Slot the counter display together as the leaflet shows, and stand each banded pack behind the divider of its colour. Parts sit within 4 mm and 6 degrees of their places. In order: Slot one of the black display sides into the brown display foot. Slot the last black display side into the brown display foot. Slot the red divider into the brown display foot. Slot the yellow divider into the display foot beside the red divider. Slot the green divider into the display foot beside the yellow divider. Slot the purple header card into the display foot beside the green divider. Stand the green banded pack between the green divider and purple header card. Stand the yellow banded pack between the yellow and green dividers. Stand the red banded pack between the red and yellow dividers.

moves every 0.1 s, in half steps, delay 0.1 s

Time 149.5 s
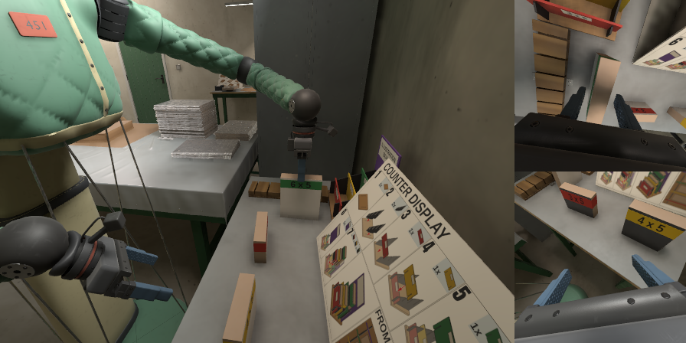C527 R449601335562571533557488419110e291575295 L532588415498599490481490402053e487516536

hold
L498498498
hold
L498498500500500500474
hold
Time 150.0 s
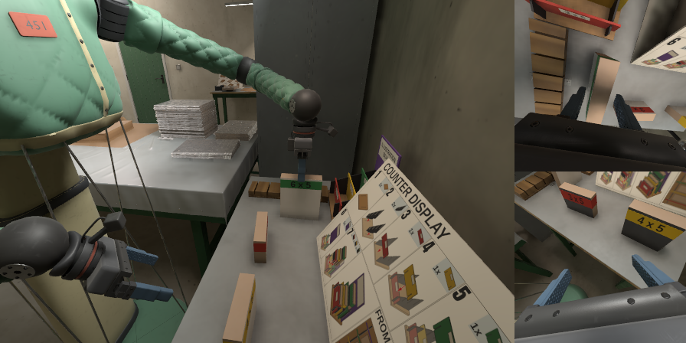C527 R449601335562571533557488419110e291575295 L532589415498599489481489402053e486516537

hold
L498496498
hold
hold
hold
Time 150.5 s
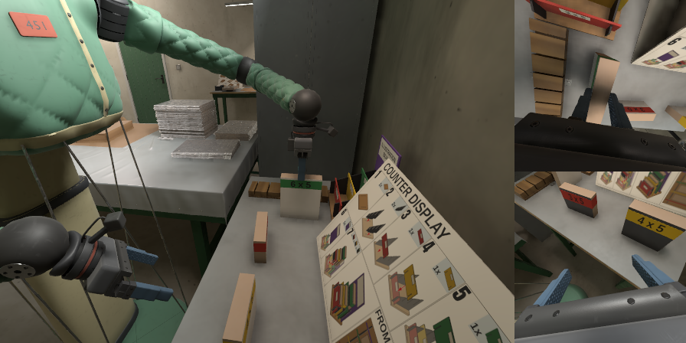C527 R449601335562571533557488419110e291575295 L532589415498599489481489402032e486516537

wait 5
L498482498
L498468498
L506452501500494498500
L513442505498486498500
L520440506498476498500
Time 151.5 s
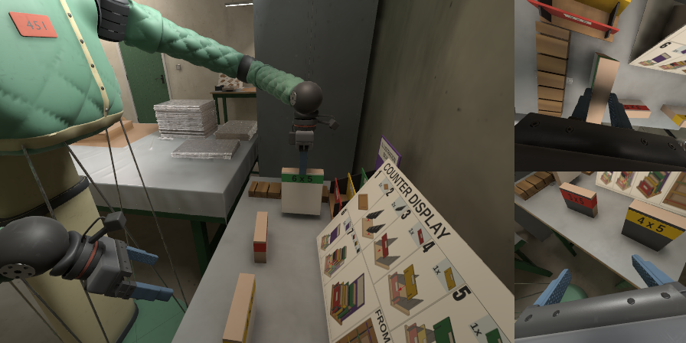C527 R449601335562571533557488419110e291575295 L533582416499599489484489402032e487514537

L524444505498468498500
L527452505498464498500
L530456506498464498500
L531458504498464498500
L533460503498464498500
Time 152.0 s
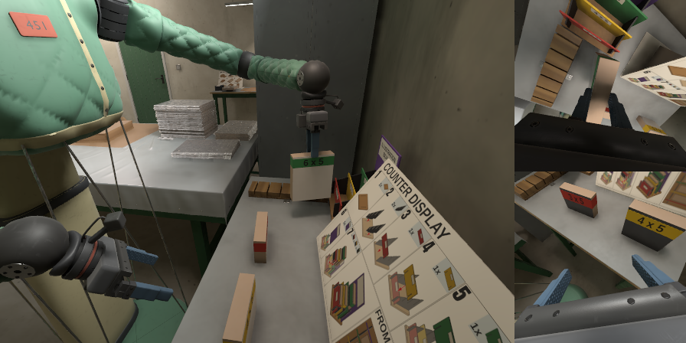C527 R449601335562571533557488419110e291575295 L542569418504599487518486403032e487510539

L534462505498464498500
L536464505497464496500
L538466505497464496500e512490489
L540468504498464498500e514490487
L540470504498464498500
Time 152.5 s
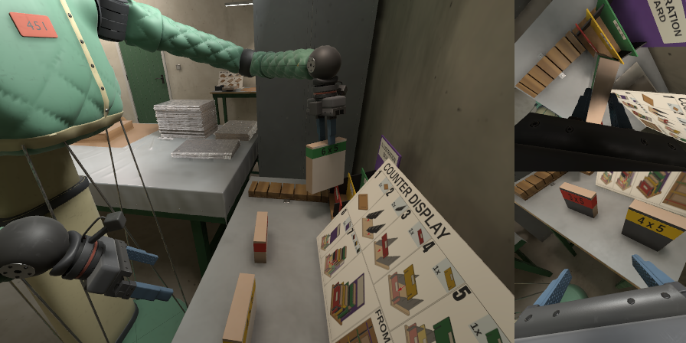C527 R449601335562571533557488419110e291575295 L553561419510599487549484415032e489508538

L542474504498464498500
L542476504498464498500
L544476503497464496500
L544478505497464496500
L544480505498464498500
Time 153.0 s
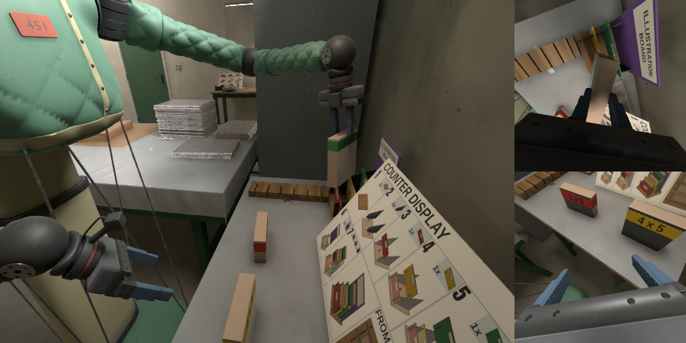C527 R449601335562571533557488419110e291575295 L565556421516598489575481437032e491507535

L544482503498464498500
L546484503497464496500
L546488503497464496500
L547490503498464498500
L551492502498466498500
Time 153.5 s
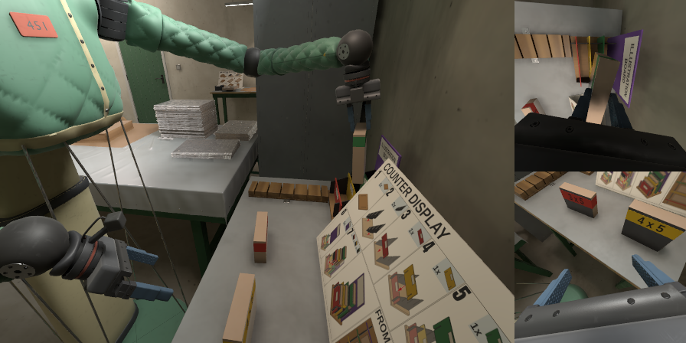C527 R449601335562571533557488419110e291575295 L577553422520598493590479463032e494508530

L553498501498470498500e522498465
L545504501500478498500
L531508500500490498500
L514506499500496498500
hold
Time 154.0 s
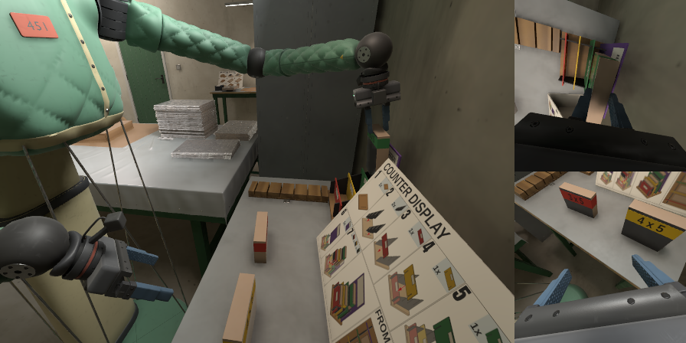C527 R449601335562571533557488419110e290575295 L589556422522597496596478482032e498508523

hold
hold
hold
hold
hold
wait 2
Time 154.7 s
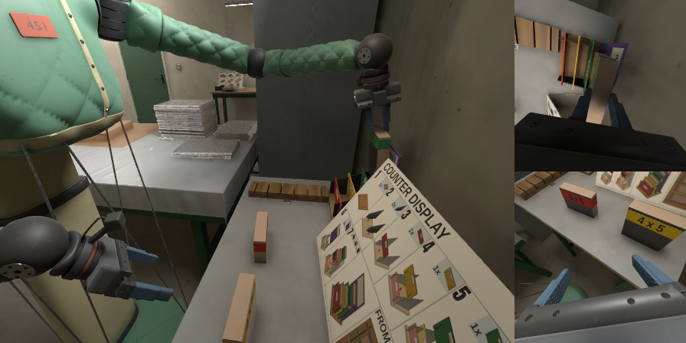C527 R449601335562571533557488419110e290575295 L589556422522597496596478482032e498508523

L498506500500500502500
L500518500
L502528500500500502500
L502532500
L500538498
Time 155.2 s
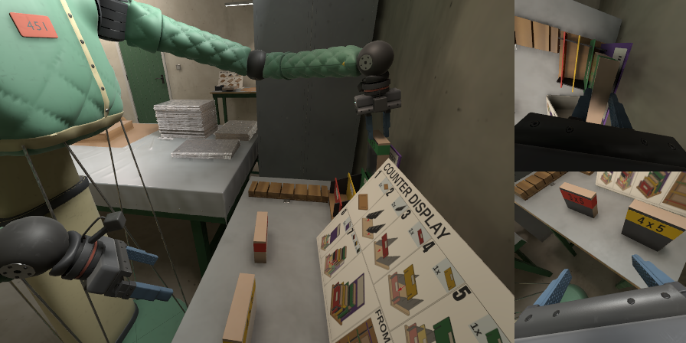C527 R449601335562571533557488419110e290575295 L590562422520598496596479482032e498511522

L500542498500500502500
L502542500
L502542500500500502500
L500540500
L502538500501500504500
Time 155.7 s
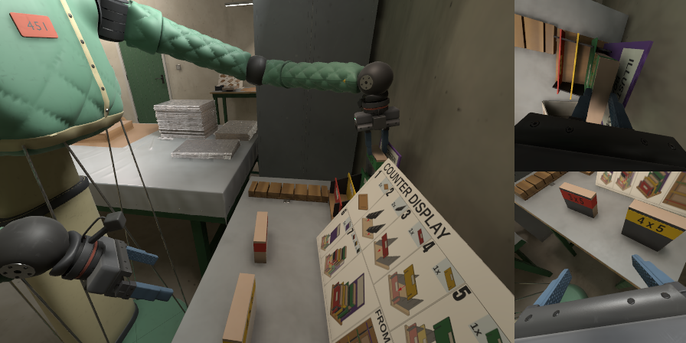C527 R449601335562571533557488419110e290575295 L591574422518598496597481482032e498515520

L502532498
L500526498502500502500
L498520500502500502500
L498516500
L498512500
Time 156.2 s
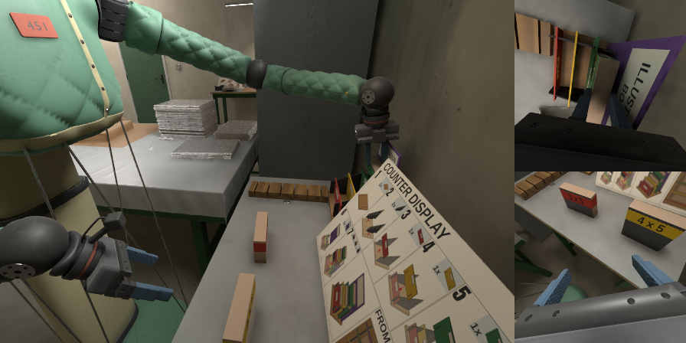C527 R449601335562571533557488419110e290575295 L592583422516599497597484482032e498519516

L498508498
L498502498
hold
hold
L498496498500500502510
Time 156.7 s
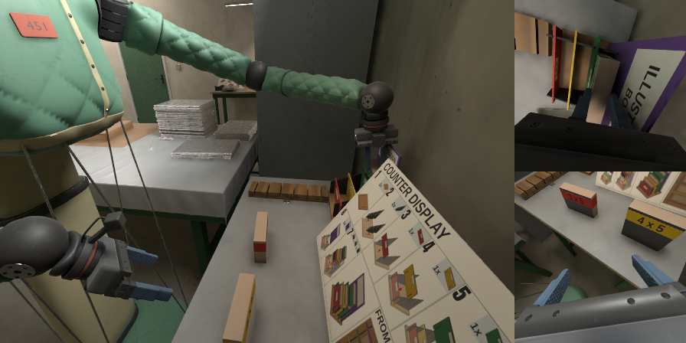C527 R449601335562571533557488419110e290575295 L592585422516599497597484482032e497520516

L498496498500500502503
hold
hold
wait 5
L496498503
hold
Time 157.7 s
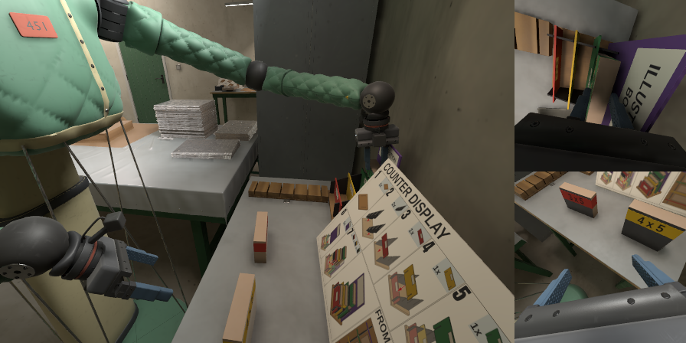C527 R449601335562571533557488419110e290575295 L592585422515599497597485481035e497520515

hold
L498496500
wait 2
L496488499
L496480499
L494470501
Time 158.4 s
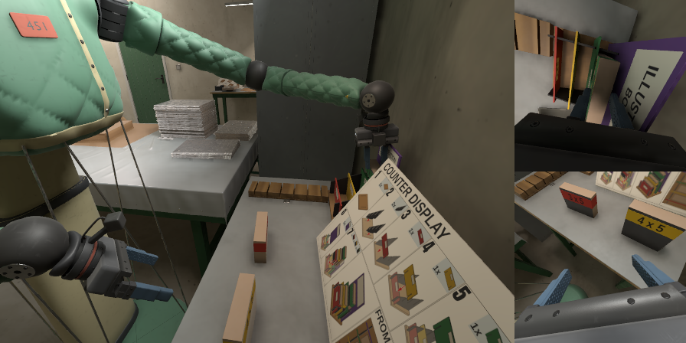C527 R449601335562571533557488419110e290575295 L592584422515599497597485482035e497520516

L490460502
L488444502
L488430502e508470509
L488420502
L484420499500502500518
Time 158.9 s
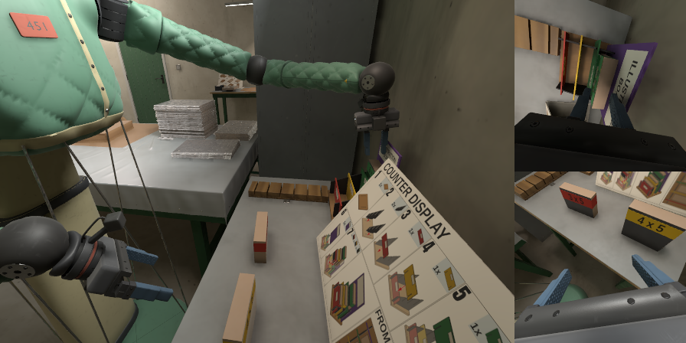C527 R449601335562571533557488419110e290575295 L590571423515599497597485482035e498515519

L471426487500506500500
L460430473500510500500
L447440458502520500500
L439456449504530499500
L443472448506534499500
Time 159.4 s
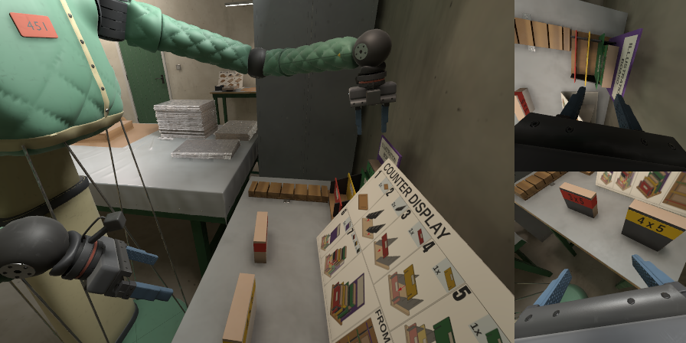C527 R449601335562571533557488419110e290575295 L578553414515599496593484467053e500508521

L450482453506536501500
L455488458504538501500
L455492460504538499500
L455494460504538499500
L457494460506538499500
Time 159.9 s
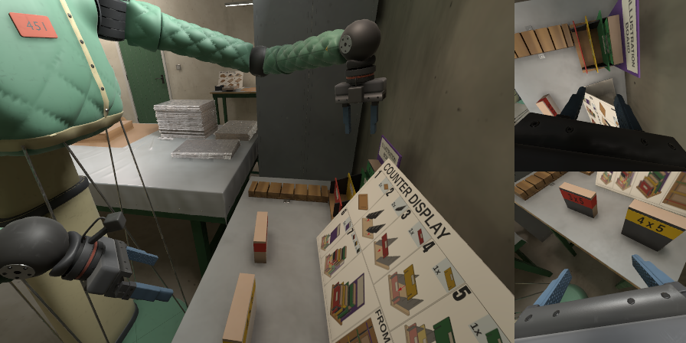C527 R449601335562571533557488419110e291575295 L566550403515599496576486436053e502507517

L457496460506536499500
L457500460504536499500
L457502460504536501500
L458502462504536501500e513494473
L457504460506538499500
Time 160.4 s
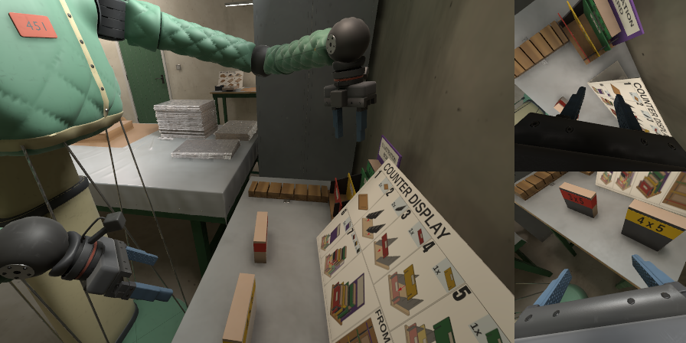C527 R449601335562571533557488419110e291575295 L556551393514599496553489416053e504506513

L457502460505538497500
L457506460504538499500
L457506460504538499500
L457508460504536499500
L460508461504536499500
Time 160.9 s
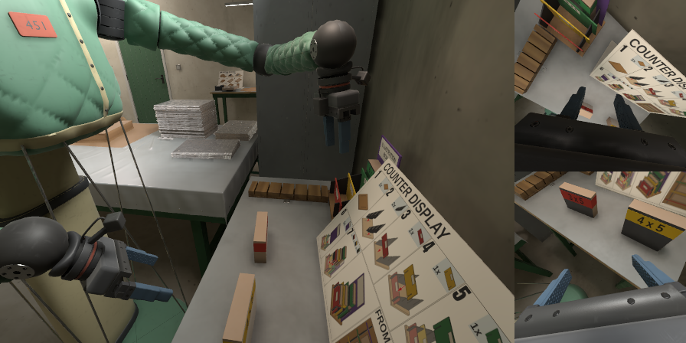C527 R449601335562571533557488419110e291575295 L545553382514599496520493402053e507505507

L460510461504538501500
L458510462506538499500
L457510460506538499500
L460510461504536499500
L460512461504536499500
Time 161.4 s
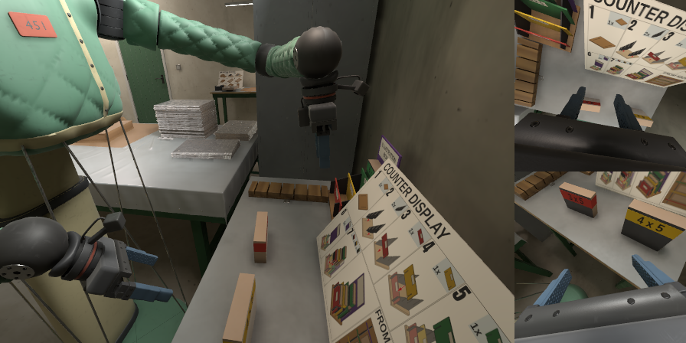C527 R449601335562571533557488419110e291575296 L535556371513599496485498401053e509506498

L460514463504536499500
L460514461504538499500
L460514463504538499500
L462514463506536499500
L462516463506536499500
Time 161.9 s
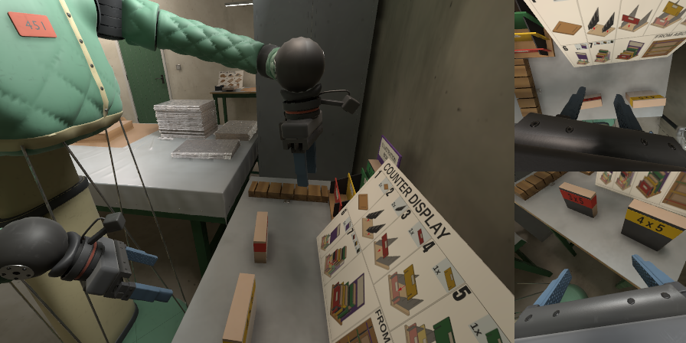C527 R449601335562571533557488419110e291575296 L523561359512599496449503414053e512507486

L462516463504538499500
L462516465504538499500e508496458
L460518465504536499500
L462518465504536499500
L462520465504536499500
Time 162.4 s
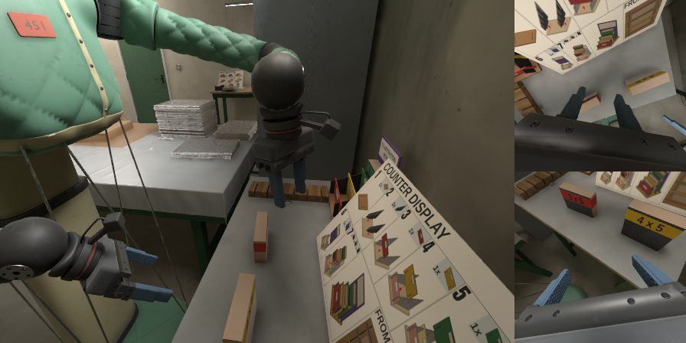C527 R449601335562571534557488419110e291575296 L514566349512599497425507434053e514506477

L462520463504538499500
L462520465506538499500
L464520464506538499500
L464522464504536499500
L464524464504536499500
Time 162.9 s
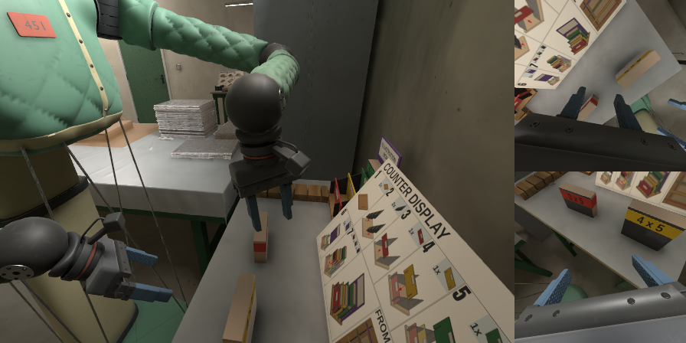C527 R449601335562571534557488419110e291575296 L505573339511599498407510464053e514507465

L462526465504538499500
L464528464504538499500
L462532463504536499500
L459538459504536499500
L461550457504530499500
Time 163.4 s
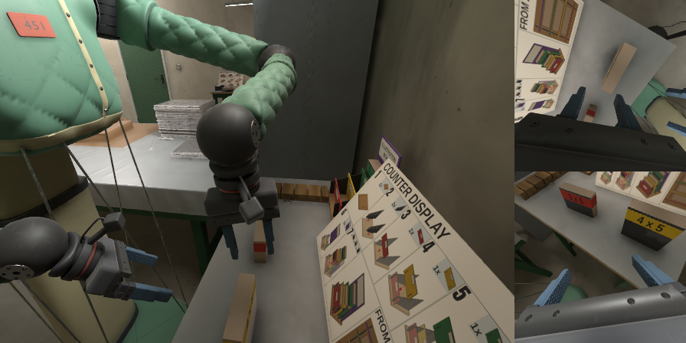C527 R449601335562571533557488419110e291575296 L495581328511599498401511498053e514508453

L463558458504524499500
L474554473502514500500
L487540488500506500500
L498518498
L498502502
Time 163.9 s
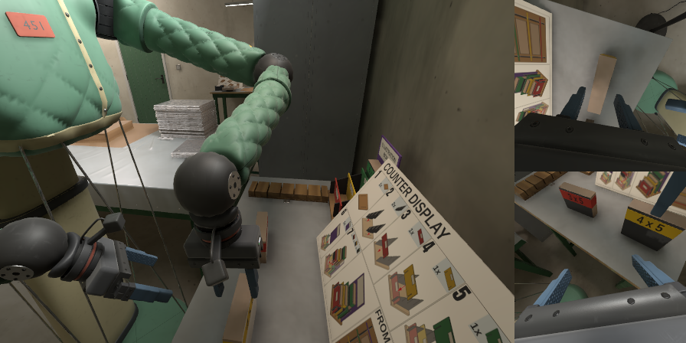C527 R449601335562571534557488419110e291575296 L489595320511599499402511514053e510514441

hold
L498498502
hold
hold
hold
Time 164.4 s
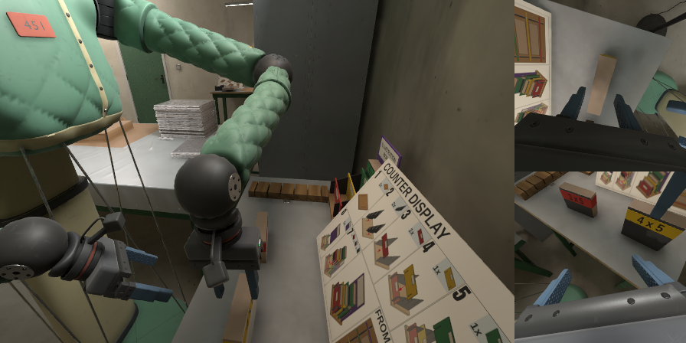C527 R449601335562571534557488419110e291575296 L489595320511599499402511514053e510515441

hold
hold
L500510502
L502522502
L502528502500502500500
L502524500
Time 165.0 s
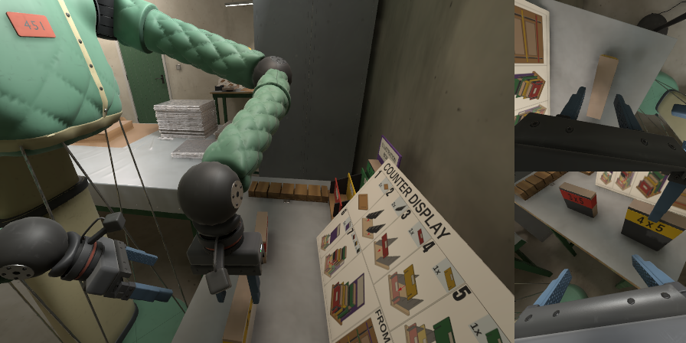C527 R449601335562571534557488419110e291575296 L490598320511599499402511514053e510516441

L500514500
L498502502
hold
L498496502500500500474
hold
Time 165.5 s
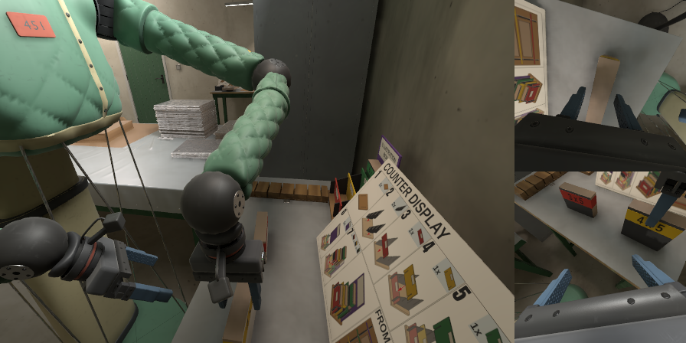C527 R449601335562571534557488419110e291575296 L490601320511599499402511515053e509518440

hold
hold
hold
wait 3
L498484502
L499468504
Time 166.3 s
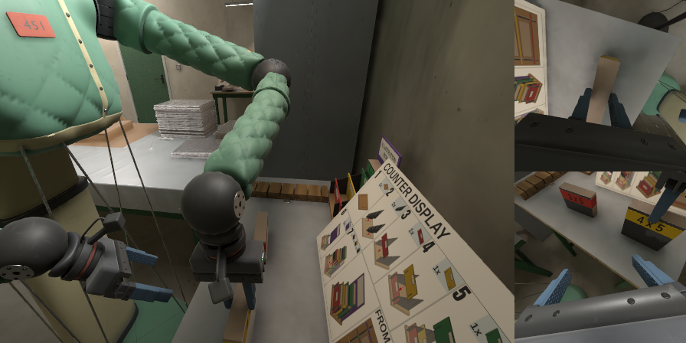C527 R449601335562571534557488419110e291575296 L490601320511599499402511515032e509517440

L504452511
L513440522
L526432540
L537432554
L543434563
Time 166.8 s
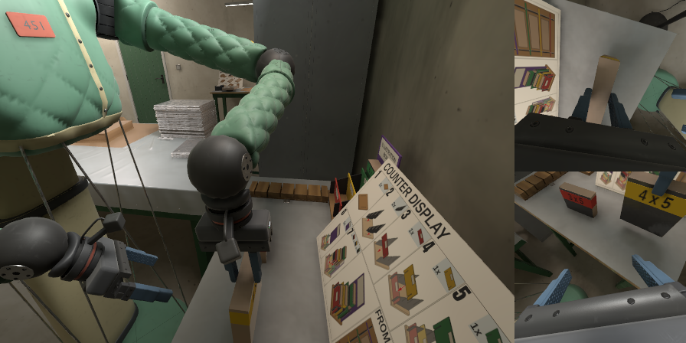C527 R449601335562571534557488419110e291575296 L494588325511599499402511515032e512511446

L546438566
L548444568
L553448569
L552452567500502498500
L553454569
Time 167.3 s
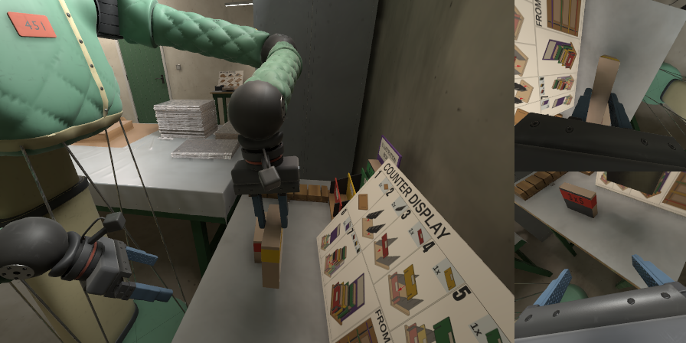C527 R449601335562571534557488419110e291575296 L508573343511599499402511515032e516500465

L555456571
L555460571e498468570
L558462574500500498500e495466568
L555466572500502498500
L558468574
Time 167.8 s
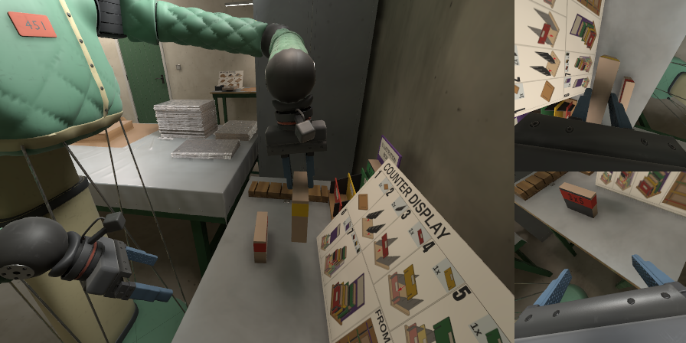C527 R449601335562571534557488419110e290574296 L525563364513599498402513516032e515490489

L559468572
L562470575500500498500
L560476574
L562478575502502498500
L562480573
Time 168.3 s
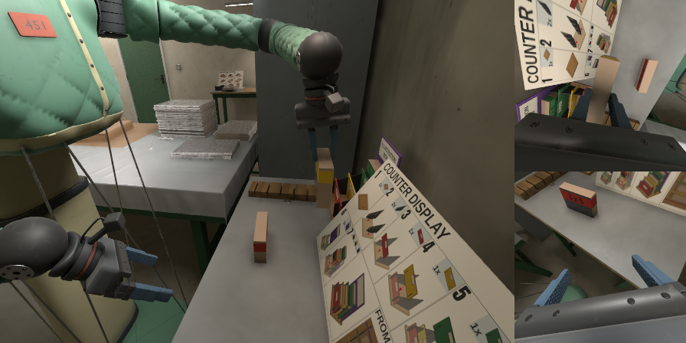C527 R449601335562571533557488419110e290574295 L540557381513599498402513517032e512485504

L564482575e483486548
L562488573500500498500e483486546
L561492571e484492540
L563496571500502498500e484500534
L565502569e486502529
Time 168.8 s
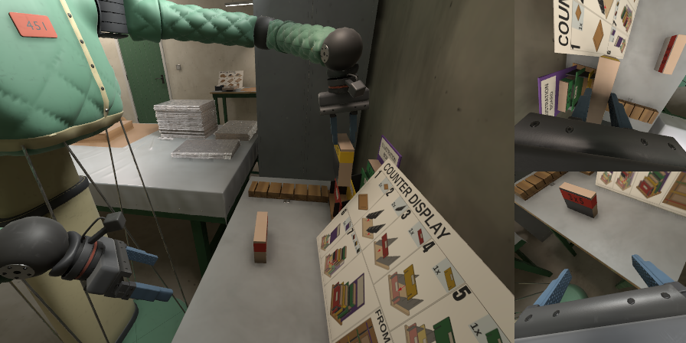C527 R449601335562571533557488419110e290575295 L559555402514599498403514518032e506481520

L565508570e488502523
L564516567e489508518
L562524563e492514512
L556536556e495518505
L550542547e498522498
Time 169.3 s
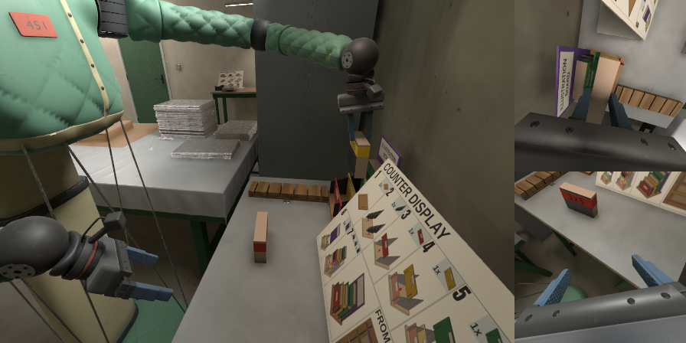C527 R449601335562571533557488419110e290574296 L576560418514599498403514519032e503483525

L533540530e502520491
L515532513
L503514504
hold
hold
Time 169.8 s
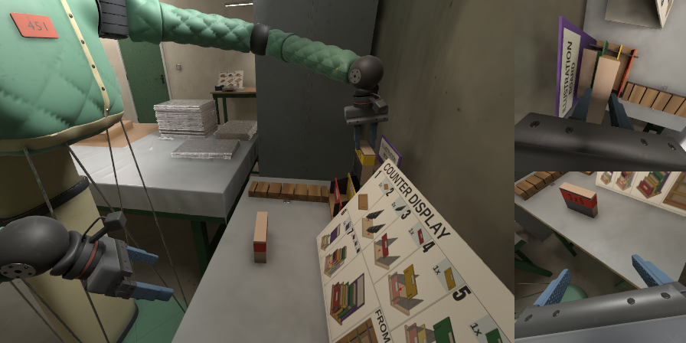C527 R449601335562571533557488419110e290575295 L582569424515599498403515519032e502486526

hold
L498496498
hold
L497496496
hold
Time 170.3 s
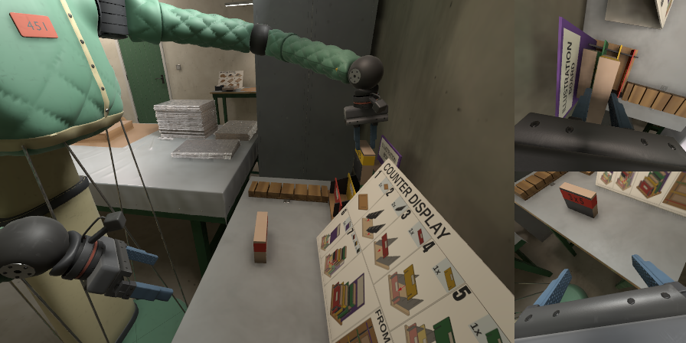C527 R449601335562571533557488419110e290575295 L582569424515599498403515519032e502486526

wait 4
L498496498
hold
hold
L496510499
L495526497
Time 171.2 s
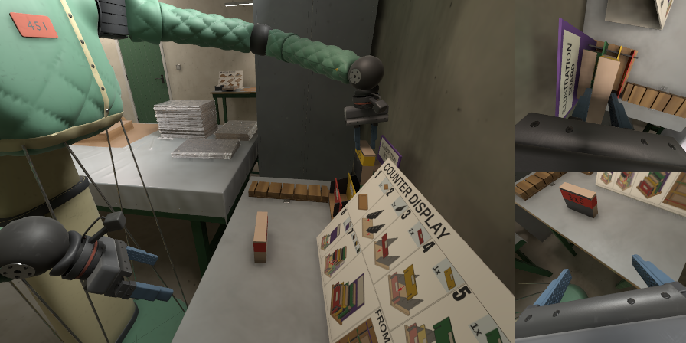C527 R449601335562571533557488419110e290575295 L582569424515599498403515519032e502486525

L495540497
L498546498
L498550500
L498550500
L496552501
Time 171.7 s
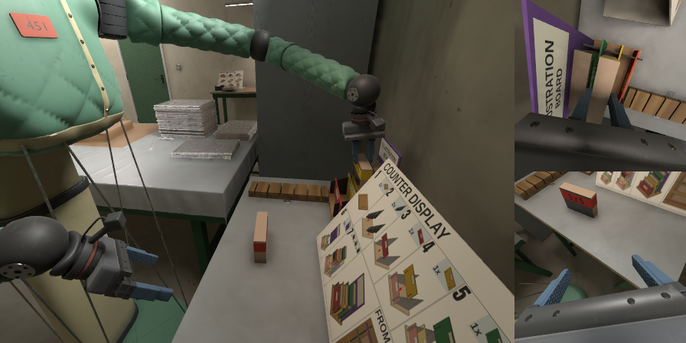C527 R449601335562571533557488419110e290575295 L582582423515599498403515519032e503492523

L498550500502500498500
L498544500
L496540499
L498528498
L496516501
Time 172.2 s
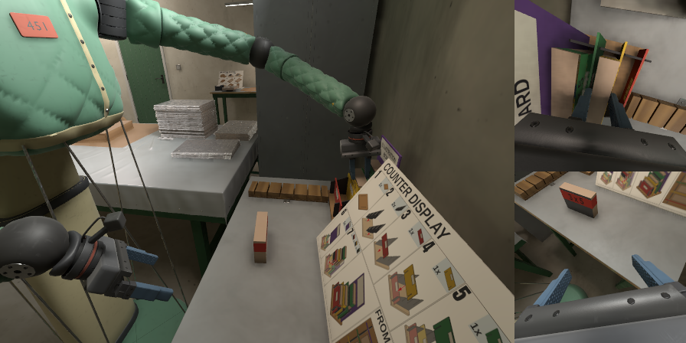C527 R449601335562571533557488419110e290575295 L582596423515599498403515519032e502499521

L496506501
hold
hold
L498498498500500502510
L498498498500500502503
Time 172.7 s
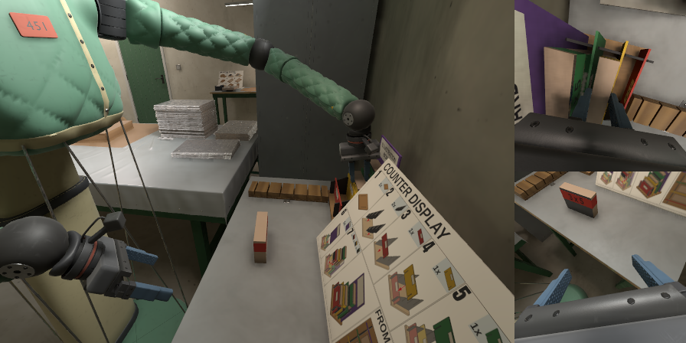C527 R449601335562571533557488419110e290575295 L582597423515599498403515519032e502500520

hold
hold
hold
hold
hold
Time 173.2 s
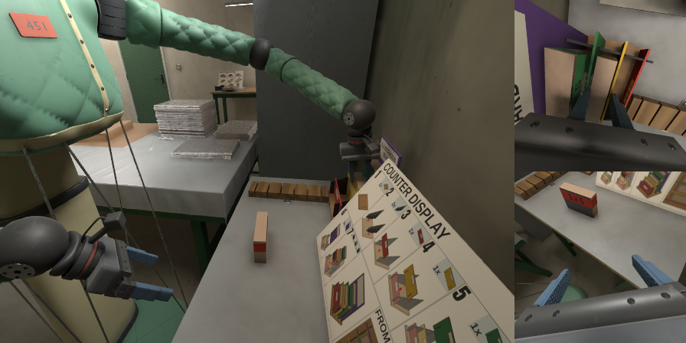C527 R449601335562571533557488419110e291575295 L582597423515599498403515519035e502500520

hold
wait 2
L496490499
L494482499e505490495
L494470501
L492460502
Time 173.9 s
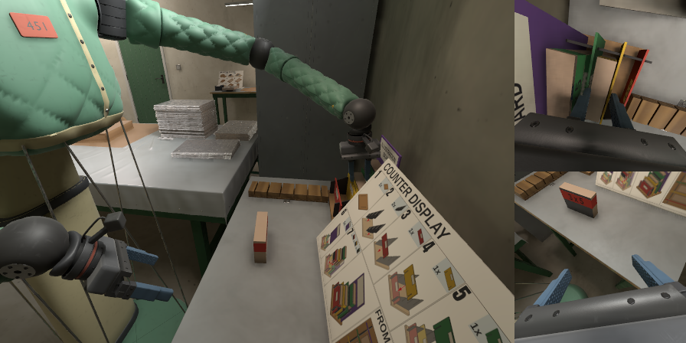C527 R449601335562571533557488419110e291575295 L581596423515599498403515519035e503499520

L490444502
L485430499500502500518
L467426490
L447430478500500500500
L426444466
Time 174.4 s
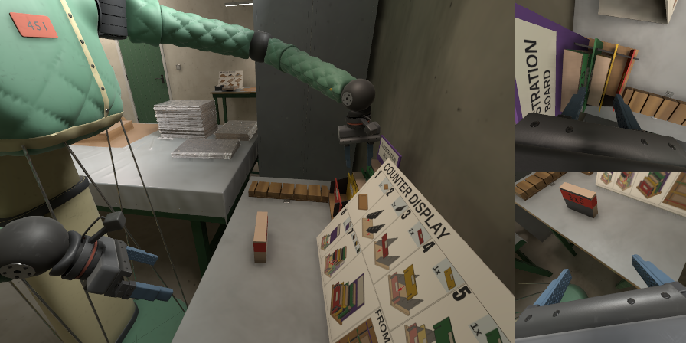C527 R449601335562571533557488419110e290575295 L578581423515599498403515520053e502492525

L412458457500498500500
L405470452500496502500e504490497
L405482452500496502500
L400492449500496502500
L400504449498494502500
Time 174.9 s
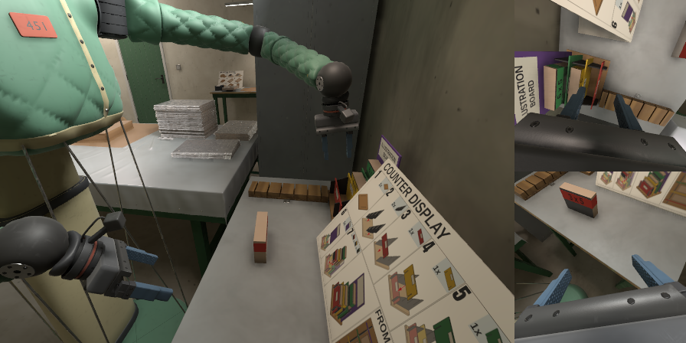C527 R449601335562571533557488419110e291575295 L555571412515599499403515517053e501488527

L404510450498494502500
L404516450501496504500
L407524452501496504500e514524460
L407532452500496502500e514528458
L410536451498496502500
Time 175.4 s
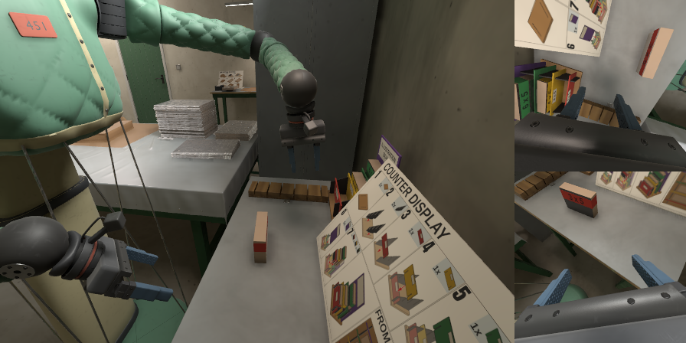C527 R449601335562571533557488419110e291575295 L529575398513599499402513513053e504494520

L413542452498494502500
L415550454
L422556459500496500500
L431564463
L445564468
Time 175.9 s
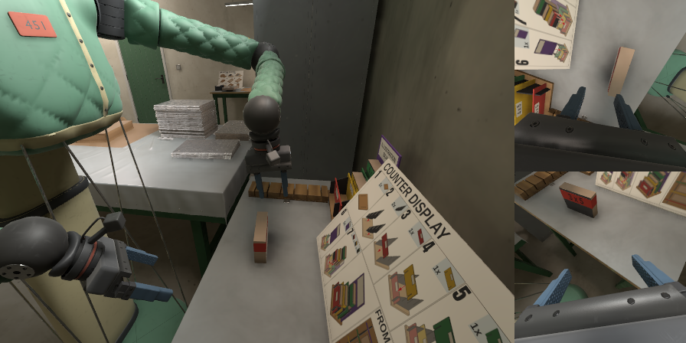C527 R449601335562571533557488419110e291575295 L507588386512599499401512508053e506506508

L467552480e500532469
L484540493
L494520499
hold
hold
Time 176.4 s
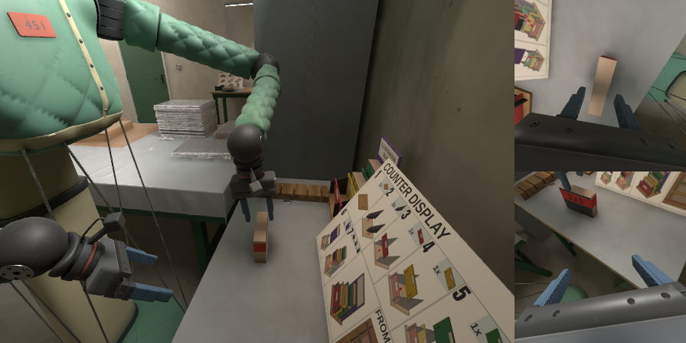C527 R449601335562571534557488419110e291575295 L499601380512599500401512508053e505514501

hold
hold
hold
L501496504
hold
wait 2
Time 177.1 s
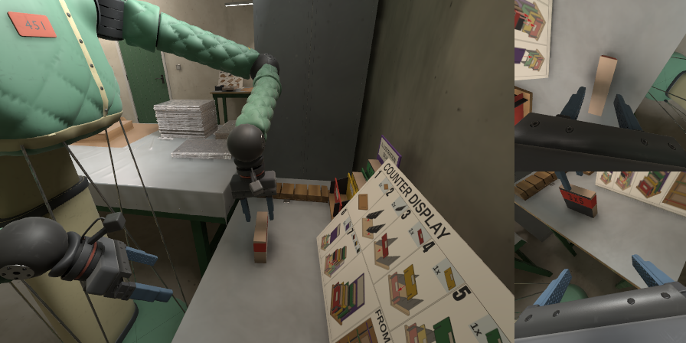C527 R449601335562571533557488419110e291575295 L499601381512599499401512508053e505514502

L498512502
L501524504
L503530504
L503524504
L501514504
L498502502
